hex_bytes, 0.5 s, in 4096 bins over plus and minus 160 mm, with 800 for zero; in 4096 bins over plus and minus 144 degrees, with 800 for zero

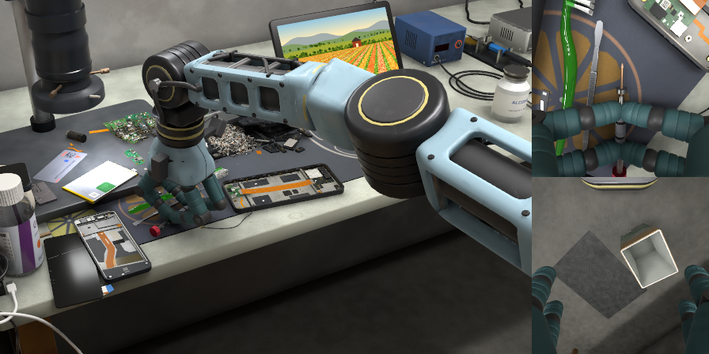R 598 495 573, 0 100 0, -96 0 29, 112, tips 19 -66 131, 19 66 131, -19 66 131, -19 -66 131. L -110 559 759, -5 100 4, 83 6 -55, 0, tips 18 7 107, 19 -6 107, -19 -6 107, -19 6 107. Camera 555, 1 54 84, 100 -1 0

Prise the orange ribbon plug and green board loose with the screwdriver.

800800800800800800000800800800800800800800800800800800800800800800800800800F048008AA85C80073E84C80073485C8008F38DE
